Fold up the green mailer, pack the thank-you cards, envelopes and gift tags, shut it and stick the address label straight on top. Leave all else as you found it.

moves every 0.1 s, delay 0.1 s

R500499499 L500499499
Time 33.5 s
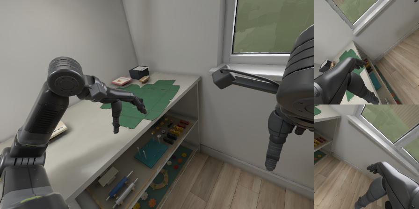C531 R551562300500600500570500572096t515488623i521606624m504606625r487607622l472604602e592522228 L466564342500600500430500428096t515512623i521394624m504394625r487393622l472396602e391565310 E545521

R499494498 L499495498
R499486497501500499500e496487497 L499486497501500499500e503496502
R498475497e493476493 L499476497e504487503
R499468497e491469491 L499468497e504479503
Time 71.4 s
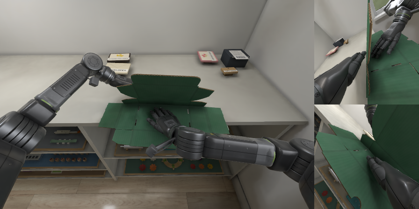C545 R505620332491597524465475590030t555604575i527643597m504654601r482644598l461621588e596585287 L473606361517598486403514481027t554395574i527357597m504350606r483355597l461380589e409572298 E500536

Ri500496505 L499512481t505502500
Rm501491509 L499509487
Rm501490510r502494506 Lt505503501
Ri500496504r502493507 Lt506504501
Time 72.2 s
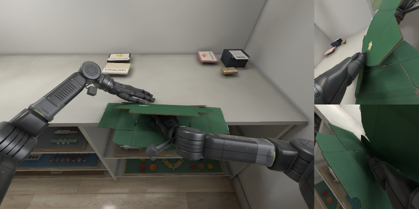C545 R504620332491597524465474590030t555604575i527643598m504654601r482644598l461621588e596585287 L473609357518597485403515480027t554396573i527357597m504350606r483355597l461380588e405575294 E500536

Rr502496504 L501486526
Rm502489511 L501486532t504502502
Rr502496504 L501491533501499500500
L501496534502496499500
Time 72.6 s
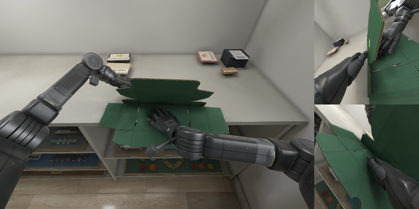C545 R504620332491597524465475590030t555604575i527643597m504654601r483644598l461621588e596585287 L473605366518597485403515481031t560399575i527357597m504350606r483355597l461379588e413571300 E500536

Rm501489512 L501503532504492497500t499500500
L501509528507488495500t498499499
Rm501488512 L493511522508485495500t497498499
Rm501490511 L479510514507486497500t501499499
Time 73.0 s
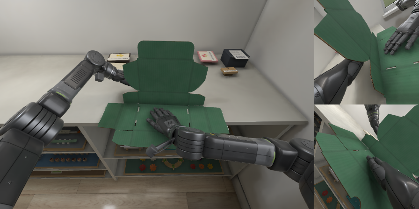C545 R504620332491597524465475590030t555604575i527643597m505654601r483644598l461621588e596585287 L473607379524597495407521469030t559398575i527357597m504350606r483355597l461379588e421569303 E500536

Rr501497504 L466509507504487498500t497498499e468511486
Rm501489511 L460508504503488499500e467508484
Rm501488512 L458508503502487499500
R501510497r501497503 L458508503503488499500
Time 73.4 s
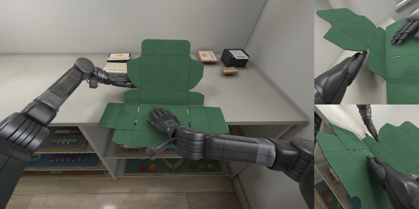C545 R504620332491597524465475590030t555604575i527643597m505655601r483645598l461621588e596585287 L460610382526597503414525455028t556396574i527357597m504350606r483355597l461379588e409573297 E500536

Rm501488511r501496504 L458508502503488499500
Ri499497503r501497503 L460508502502488499500
Rm501487512 L468506502502491499500
Rm501487513 L483503501501495500500
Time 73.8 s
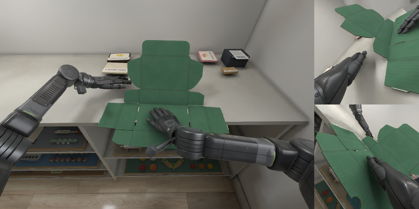C545 R505620332491597524465475590030t555604575i527643597m505654600r483645597l461621588e596585287 L446613384526596510422527444028t555396574i527357597m504350606r483355597l461379588e402576293 E500536

Ri499497504m501486513 L496500500
hold
Rm501486514 L500499500500500500500
Rm501486514l500499500
